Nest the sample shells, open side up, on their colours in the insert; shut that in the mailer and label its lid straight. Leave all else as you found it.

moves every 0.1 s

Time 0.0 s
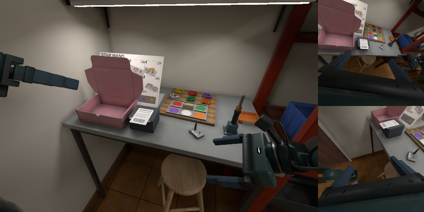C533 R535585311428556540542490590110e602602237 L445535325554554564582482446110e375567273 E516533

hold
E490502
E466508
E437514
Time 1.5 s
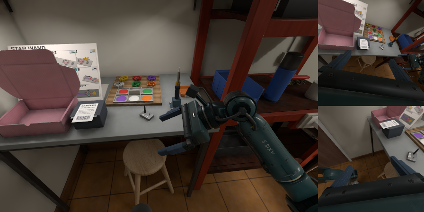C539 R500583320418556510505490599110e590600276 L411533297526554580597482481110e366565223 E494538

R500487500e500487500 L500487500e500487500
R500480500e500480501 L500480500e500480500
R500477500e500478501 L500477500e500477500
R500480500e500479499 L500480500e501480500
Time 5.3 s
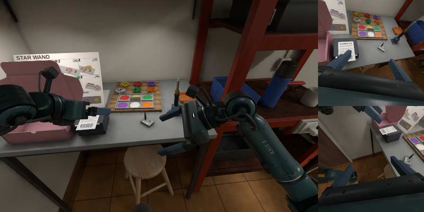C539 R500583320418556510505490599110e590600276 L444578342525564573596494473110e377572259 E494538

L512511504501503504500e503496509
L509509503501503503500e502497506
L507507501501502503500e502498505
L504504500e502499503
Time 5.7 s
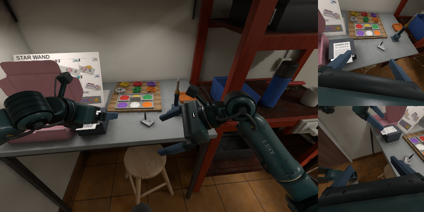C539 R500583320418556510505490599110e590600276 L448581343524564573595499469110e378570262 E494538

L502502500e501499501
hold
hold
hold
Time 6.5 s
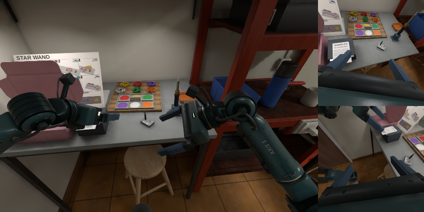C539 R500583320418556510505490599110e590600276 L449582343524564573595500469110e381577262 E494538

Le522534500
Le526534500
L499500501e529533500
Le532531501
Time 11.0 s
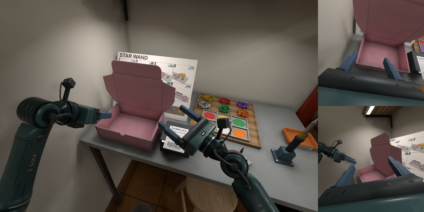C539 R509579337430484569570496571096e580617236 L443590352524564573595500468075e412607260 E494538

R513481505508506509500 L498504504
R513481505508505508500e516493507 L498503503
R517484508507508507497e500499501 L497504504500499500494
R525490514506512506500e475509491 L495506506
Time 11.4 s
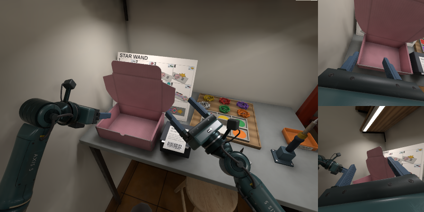C539 R516571339441465573579497562093e584615237 L442592354524564573595500469069e412607260 E494538

R532497519503516505500e469511489 L494508508499500500494
R538504524498519505500e498501499 L494508509
R544511528493521505495e534488514 L494508508500500500494
R550517532489523505500e545482522 L495507508
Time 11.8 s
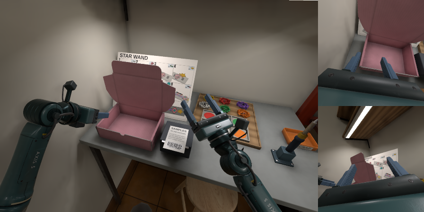C539 R532571349466462586592504539088e583615237 L439595357524564573595500469057e411606260 E494538

R552524534485524504497e537481524 L494508508500500500494
R552527534482523502500 L494508509
R549529532479522500500 L494507508500500500494
R546530529476519498500 L495507507
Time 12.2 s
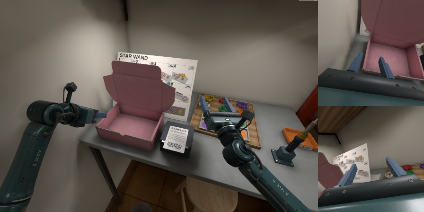C539 R555582363499485599599513503085e597607248 L437599361524565572595499469045e411606261 E494538

R541529525474516498495 L495507507501500501495
R536526522472512498500 L495506507
R529522518471508499500 L496505505500500500500
R524517513470505499500e510477531 L498502503
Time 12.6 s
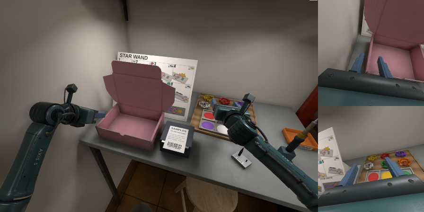C539 R571593373518524595598506480080e604598261 L435601364524564573595500469040e411606261 E494538

R517511506470501500495e508477529 L499501501
R510503501470496502500e508475528
R506498497475494503500e506478522
R505495495482495503500
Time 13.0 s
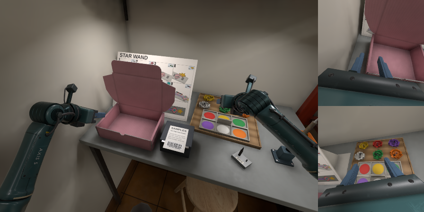C539 R576595375516558580598500480075e608588273 L435601364524564573595500469040e411606261 E494538

R503496496490497502500
R501498498
hold
R500500500500500500500
hold
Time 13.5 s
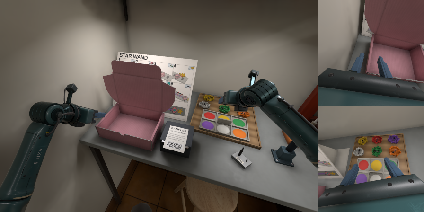C539 R578594373512568572599500484075e609585274 L435601364524564573595500469040e411606261 E494538

L500504501
L501512503
L502520505
L503523507
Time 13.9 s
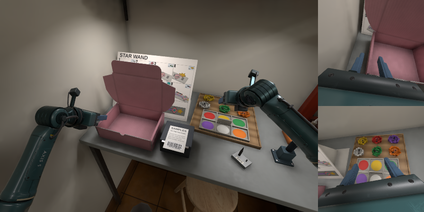C539 R578594373512568572599500484075e609585274 L435607366524564573595500469040e412607260 E494538

L503523507
L502520505
L501514503e507503498
L501507502e506502499
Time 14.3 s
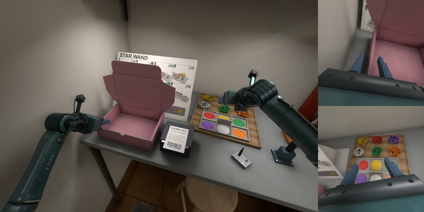C539 R578594373512568572599500484075e609585274 L436614368524564573595500469040e414608259 E494538

hold
L500501500
L500500500500500500460
hold
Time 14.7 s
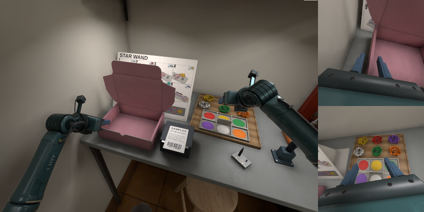C539 R578594373512568572599500484075e609585274 L436615368524564573595500469032e414609259 E494538

hold
hold
hold
hold
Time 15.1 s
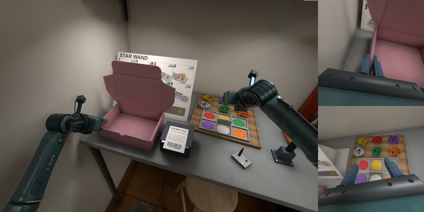C539 R578594373512568572599500484075e609585274 L436615368524564573595500469009e414609259 E494538

hold
hold
L500500493500498500500
L500500485500497500500
L500500480500496500500
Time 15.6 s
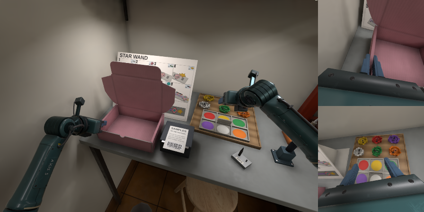C539 R578594373512568572599500484075e609585274 L436615365522564573596500471009e414610256 E494538

L500500480500496500500
L500500480500497500500
L500500481500497500500
L500500482500497500500
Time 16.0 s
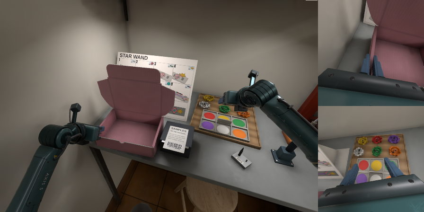C539 R578594373512568572599500484075e609585274 L436615356518564574597500477009e414613248 E494538

L501500485500497500500
L500500491500498500500
L500500496500499500526
hold
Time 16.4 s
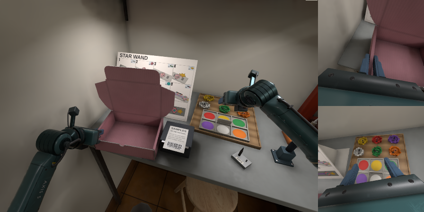C539 R578594373512568572599500484075e609585274 L436615352515564575598500480017e415614245 E494538

hold
hold
hold
hold
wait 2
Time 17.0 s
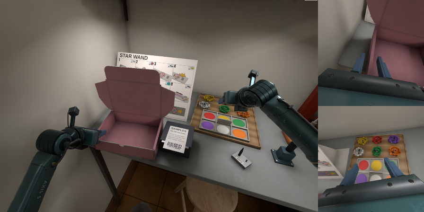C539 R578594373512568572599500484075e609585274 L436615352515564575598500480035e415614244 E494538

R496506509500499500500 L500489497
R492512520 L499477493500500500504
R489518530501498500500 L497464492
R486522536501497500500 L497457493500500500527e494492519
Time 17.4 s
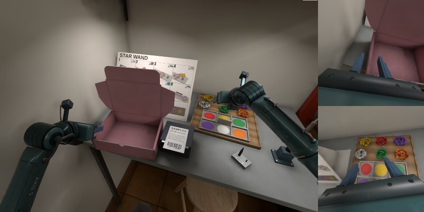C539 R575599381510568573599500486075e604587279 L435606349515564575598500480039e413612247 E494538

R485525539501496500500 L497457507500499500500e498489531
R484525540502496500500 L498464521500498500532e502485539
R484524540502497500500 L499475526
R485523538501497500500 L499485522500499500500
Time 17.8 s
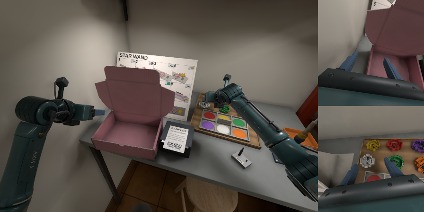C539 R568609398507567574600500491075e592588288 L434591355514564575598500482075e413607261 E494538

R487519531501497500500 L499493513500499500500
R491514522501498500500
R495507512501499500500
L500501500
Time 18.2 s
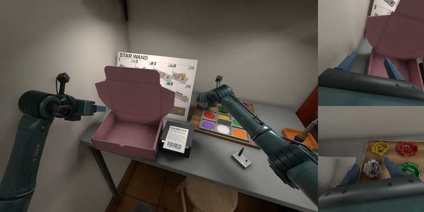C539 R564615408504566575600500494075e584586295 L434589359513564575599500483080e413605264 E494538

hold
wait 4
R501501500
hold
hold
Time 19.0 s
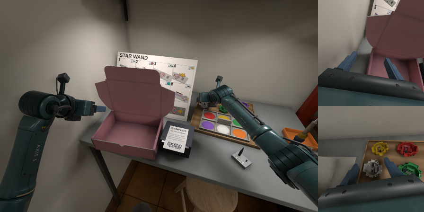C539 R564616408504566575600500494075e584587295 L434589359513564576599500483080e413605264 E494538

hold
R500505500
R500510500
R499512500
R499509500
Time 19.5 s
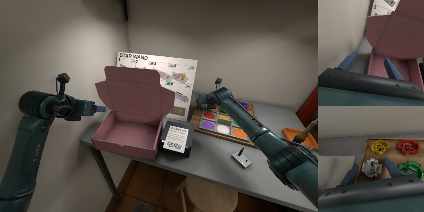C539 R564619408504566575600500494075e583587295 L434589359513564576599500483080e413605264 E494538

R500506499
R500503499
R500501500
hold
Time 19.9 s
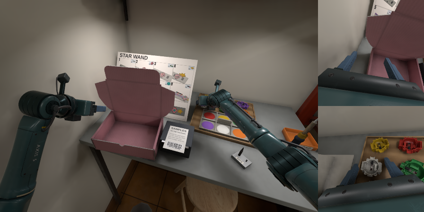C539 R564621408504566575600500494075e583588294 L434589359513564576599500483080e413605264 E494538

R500500500500500500472
R500500500
hold
hold
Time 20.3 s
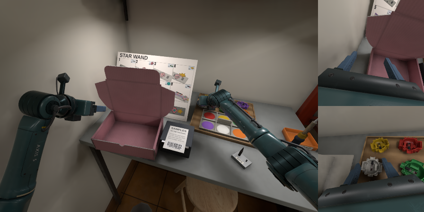C539 R564621408504566575600500494062e583588294 L434589359513564576599500483080e413605264 E494538

hold
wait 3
R500489500
R500478498
R503474487500501500500e511501494
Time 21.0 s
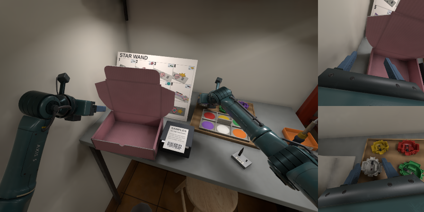C539 R564616408504566575600500494062e584587294 L434589359513564576599500483080e413605264 E494538

R507477475500503500500
R510487462500506500500
R512495452500507500500
R513500448500507500500
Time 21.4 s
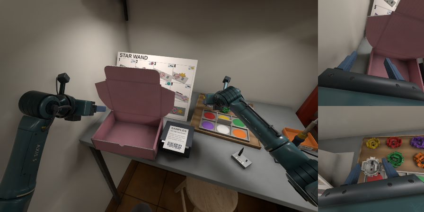C539 R568610392510566575599500487062e594591285 L434589359513564576598500483080e413605264 E494538

R513501448499508500500
R513501450499508500500e522507467
R512502452499507500500e519505467
R509503461500505500500
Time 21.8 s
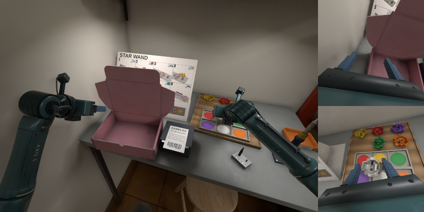C539 R573610371517566573597500477062e604593270 L434589359513564576598500483080e413605264 E494538

R507504473
R504504486
hold
hold
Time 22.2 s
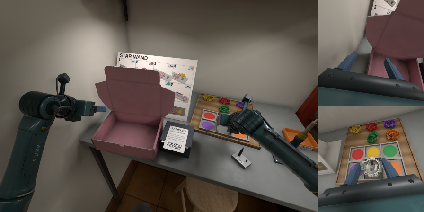C539 R575611363519566573597500475062e608593264 L434589359513564576599500483080e413605264 E494538

hold
R500506500
R500512501
R500515501
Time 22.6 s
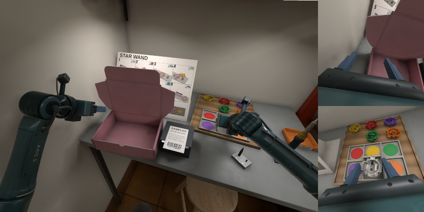C539 R575614364519566573597500475062e608594264 L434589359513564576599500483080e413605264 E494538

R500515500
R499512500
R500509500
R500506500
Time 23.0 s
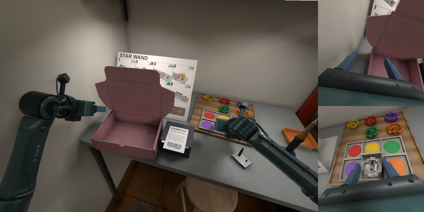C539 R575619364519566573597500475062e607595262 L434589359513564576599500483080e413605264 E494538

R500504500499500500510
R500501500499500500506
R500500500500500500500
hold
hold
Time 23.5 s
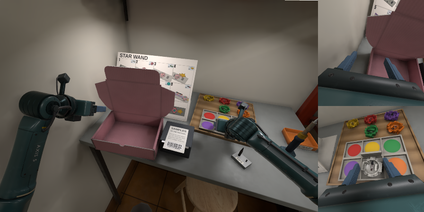C539 R575620364519566573597500475068e607595262 L434589359513564576599500483080e413605264 E494538

hold
R500489500
R500479504
R500479520501499500500
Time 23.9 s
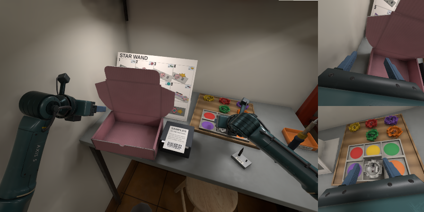C539 R575616364519566573597500475068e607594264 L434589359513564576599500483080e413605264 E494538

R500486537502497499503e487499525
R500493548502496499500e482500529
R499497552503495500503e479497531
R499499554503495500500e478494532
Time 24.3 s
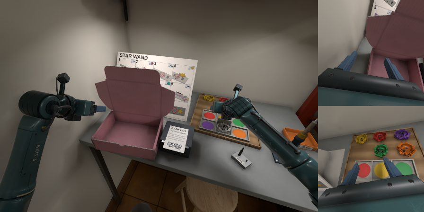C539 R575611386515563576598500481071e600593276 L434589359513564576599500483080e413605264 E494538

R499500554503495500500e476491533
R499500554503496500500
R499500553503496499503
R499504551503496499500
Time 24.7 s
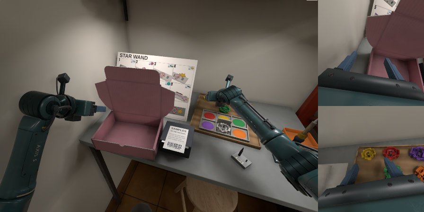C539 R575612409511561579599500487074e589587291 L434589359513564576599500483080e413605264 E494538

R500507548503497500500
R500509539502498500500
R499509527
R499507514
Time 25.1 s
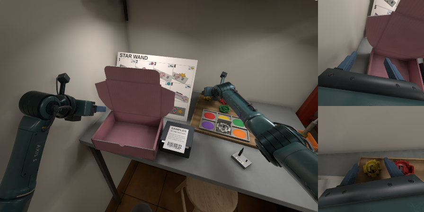C539 R575615424509559580599500489074e576577304 L434589359513564576599500483080e413605264 E494538

hold
hold
hold
R500506500
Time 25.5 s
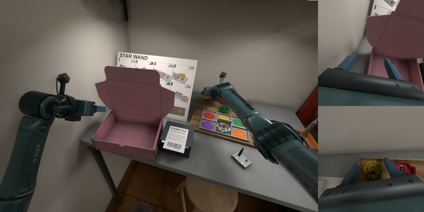C539 R575616424509559580599500489074e574576305 L434589359513564576599500483080e413605264 E494538

R500512499
R499513499
R499511499
R499507500
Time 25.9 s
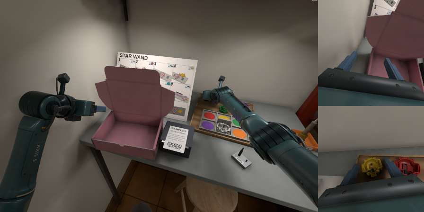C539 R575620424509559580599500489074e572577305 L434589359513564576599500483080e413605264 E494538

R499504500
hold
R500500500
R500500500500500500473
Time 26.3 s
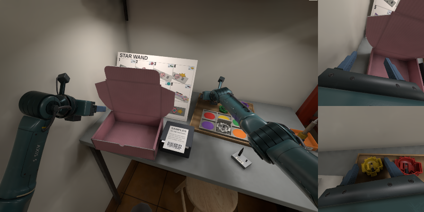C539 R574621424509559580599500489074e571577305 L434589359513564576599500483080e413605264 E494538

hold
hold
hold
hold
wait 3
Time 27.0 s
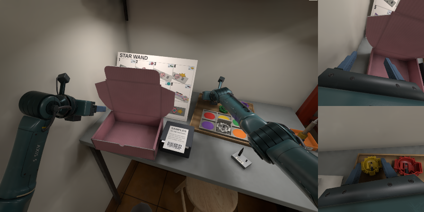C539 R574621424509559580599500489057e571577305 L434589359513564576599500483080e413605264 E494538

R500489500
R501478498
R503475488500501500500
R505478476500503500500
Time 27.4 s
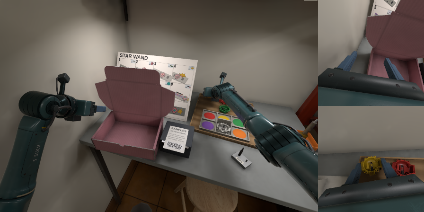C539 R575614422509559580599500489057e577579303 L434589359513564576599500483080e413605264 E494538

R507487463500504500500
R508495452500505500500e535527464
R509500448500505500500e533524461
R510500449499505500500e530517463
